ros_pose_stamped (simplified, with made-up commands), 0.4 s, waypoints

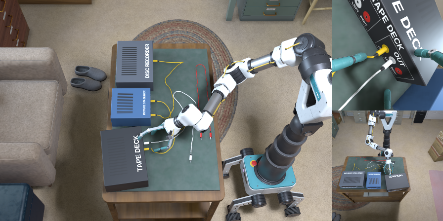R 732 -46 72, 65 3 -76, 42 -85 33, 104, tips 0 -54 200, 58 32 199, -47 27 199. Base. Camera 778 775 1785, -7 -50 -86, -99 11 2
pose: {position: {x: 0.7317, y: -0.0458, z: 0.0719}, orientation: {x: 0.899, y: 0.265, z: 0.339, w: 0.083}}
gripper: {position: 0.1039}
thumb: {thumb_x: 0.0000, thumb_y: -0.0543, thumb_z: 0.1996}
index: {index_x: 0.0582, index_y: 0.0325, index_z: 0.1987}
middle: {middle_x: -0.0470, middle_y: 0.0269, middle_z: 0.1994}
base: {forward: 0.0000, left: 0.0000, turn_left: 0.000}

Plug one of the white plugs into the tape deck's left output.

pose: {position: {x: 0.7346, y: -0.0443, z: 0.0659}, orientation: {x: 0.899, y: 0.262, z: 0.341, w: 0.082}}
gripper: {position: 0.0808}
thumb: {thumb_x: 0.0000, thumb_y: -0.0537, thumb_z: 0.1996}
index: {index_x: 0.0455, index_y: 0.0265, index_z: 0.1997}
middle: {middle_x: -0.0465, middle_y: 0.0270, middle_z: 0.1993}
base: {forward: 0.0000, left: 0.0006, turn_left: 0.000}
